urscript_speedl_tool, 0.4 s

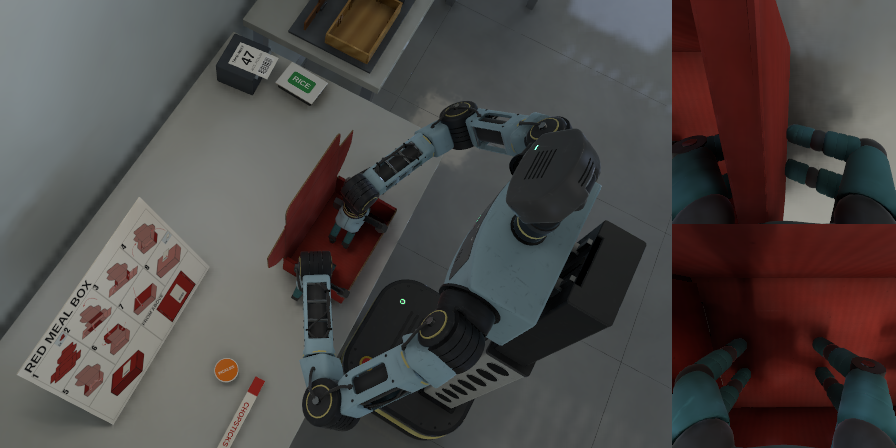R 204 1577 625, 0 100 -1, -50 -1 -87, 68, tips 19 -46 131, 19 38 132, -19 44 132, -19 -46 131. L 118 1590 476, 5 99 10, -49 11 -86, 7, tips 19 9 107, 19 -14 108, -19 -14 108, -19 7 105. Base. Camera 1594, 10 92 37, 99 -11 0

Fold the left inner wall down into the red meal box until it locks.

speedl(in_tool([0.000, 0.000, 0.000, 0.00, 0.00, 0.00]), a=5) # right
rq_move(90) # right
set_thumb([0.000, 0.000, 0.000]) # right
set_index([0.000, 0.019, 0.000]) # right
set_middle([0.000, 0.001, -0.003]) # right
set_ring([0.000, 0.000, 0.000]) # right
speedl(in_tool([0.001, 0.000, 0.009, 0.00, 0.00, 0.00]), a=5) # left
rq_move(245) # left
set_thumb([0.000, 0.000, 0.000]) # left
set_index([0.000, -0.003, 0.003]) # left
set_middle([0.000, -0.004, 0.002]) # left
set_ring([0.000, 0.000, 0.000]) # left
set_base([0.000, 0.000, 0.000])
